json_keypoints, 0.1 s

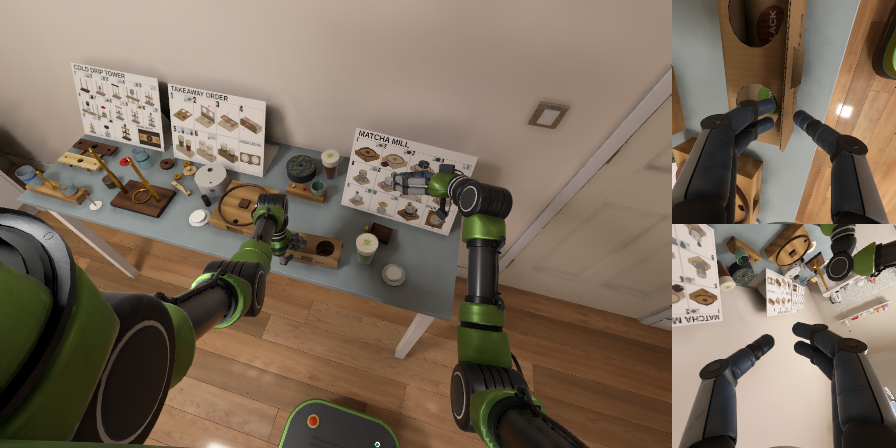R 680 29 417, 27 88 -39, -84 41 35, 20, tips 0 -19 145, 12 18 147, -12 18 146. L 573 320 77, 29 -11 -95, -96 -5 -29, 19, tips 0 19 145, 12 -18 147, -12 -18 146. Base. Camera 104 22 1036, 53 16 -83, 29 -96 0
{"right": {"points": [648.2, -76.6, 464.4, 697.1, 20.8, 410.5, 663.4, 37.3, 424.5], "thumb": [0.0, -19.3, 145.1], "index": [11.5, 17.6, 146.7], "middle": [-11.5, 18.1, 146.4]}, "left": {"points": [538.3, 333.2, 190.5, 554.4, 318.7, 70.9, 592.2, 320.8, 82.2], "thumb": [0.0, 18.9, 145.3], "index": [11.5, -17.5, 146.6], "middle": [-11.5, -18.0, 146.4]}, "base": [0.0, 0.0, 0.000]}

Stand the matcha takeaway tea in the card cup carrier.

{"right": {"points": [648.1, -76.7, 464.5, 697.1, 20.7, 410.5, 663.3, 37.2, 424.5], "thumb": [0.0, -19.2, 145.1], "index": [11.5, 17.9, 146.8], "middle": [-11.5, 18.2, 146.3]}, "left": {"points": [518.1, 325.2, 213.3, 535.8, 310.5, 91.9, 590.1, 316.6, 113.3], "thumb": [0.0, 31.9, 145.3], "index": [11.5, -30.5, 146.6], "middle": [-11.5, -31.0, 146.4]}, "base": [-0.1, 0.2, 0.000]}
